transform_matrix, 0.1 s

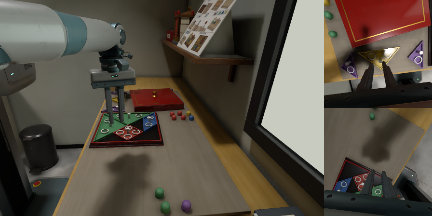R 520 -235 960, 1 0 -100, -95 -32 -1, 22. L 465 316 895, -1 1 -100, 0 -100 -1, 28. Base. Camera 597 -800 1247, 12 91 -40, 99 -12 4
right matrix: 0.320 -0.947 0.006 0.520 -0.947 -0.320 0.002 -0.235 0.000 -0.007 -1.000 0.960; gripper: 0.022
left matrix: 1.000 0.004 -0.009 0.465 0.004 -1.000 0.007 0.316 -0.009 -0.007 -1.000 0.895; gripper: 0.028
base: 0.000 0.000 0.000

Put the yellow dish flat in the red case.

right matrix: 0.320 -0.947 -0.001 0.499 -0.947 -0.320 -0.003 -0.316 0.003 0.002 -1.000 0.969
left matrix: 1.000 0.002 -0.004 0.465 0.002 -1.000 0.001 0.304 -0.004 -0.001 -1.000 0.880
